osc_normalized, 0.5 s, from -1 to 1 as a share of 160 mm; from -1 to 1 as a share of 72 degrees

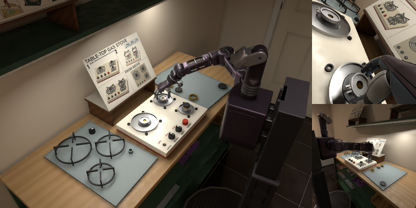R 537 -236 877, 0 0 -100, 85 52 0, 56, tips 13 5 105, 20 73 105, 5 73 106, -9 34 51, -18 34 46. Base. Camera -11 914 1873, 35 -69 -64, -89 -46 0

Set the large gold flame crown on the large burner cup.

[-0.067, -0.076, 0.184, 0.000, 0.000, 0.000, -0.72, 0.000, -0.042, 0.000, 0.001, 0.039, 0.000, 0.000, 0.043, 0.000, 0.001, 0.001, 0.012, -0.003, 0.001, 0.003, 0.000, 0.000, 0.000]
